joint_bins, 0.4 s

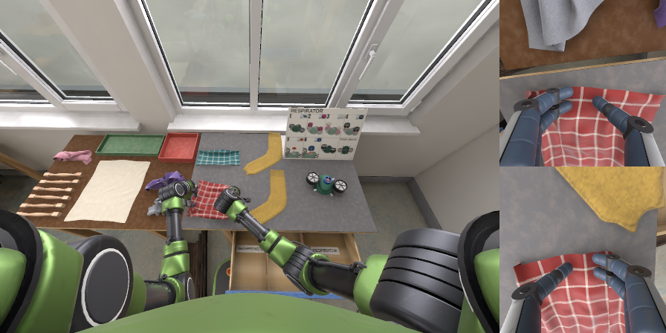R joints -48 5 86 -34 -71 -117, 424 79 777, -1 0 -100, -99 16 1, 29, tips 0 -23 145, 12 22 147, -12 23 147. L joints 16 -9 101 21 -59 145, 458 294 777, -1 0 -100, 97 -23 -2, 28, tips 0 23 145, 12 -22 146, -12 -23 147. Torso joints 659. Base. Head 0 57. Camera 100 0 1651, 54 0 -84, 0 -100 0

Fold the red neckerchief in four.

128 128 129 128 127 128 37 128 133 128 128 122 127 128 123 128 129 128 129 128 127 127 37 128 124 128 128 132 128 128 133 128 128 128 128 128 128 128
